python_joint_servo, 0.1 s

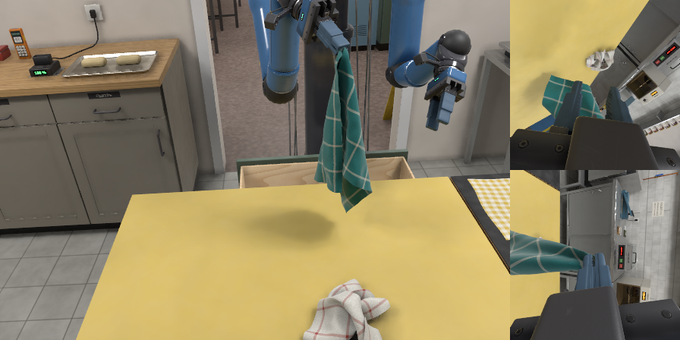R joints -9 29 134 17 -98 -96, 591 -67 1249, 81 43 -40, 36 19 91, 2. L joints 9 -6 135 28 -80 94, 513 182 1026, 75 -35 -56, 66 26 71, 33. Torso joints 680. Base. Camera 1492 -210 1547, -84 -4 -54, -1 100 -7
right.servo_j([-0.161, 0.511, 2.343, 0.300, -1.714, -1.668])
right.gripper.move(0.002)
left.servo_j([0.165, -0.102, 2.358, 0.495, -1.401, 1.644])
left.gripper.move(0.033)
torso.move(0.680)
base.move(0.000, 0.000, 0.000)

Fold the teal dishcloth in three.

right.servo_j([-0.161, 0.511, 2.341, 0.300, -1.712, -1.669])
left.servo_j([0.189, -0.057, 2.316, 0.571, -1.448, 1.660])
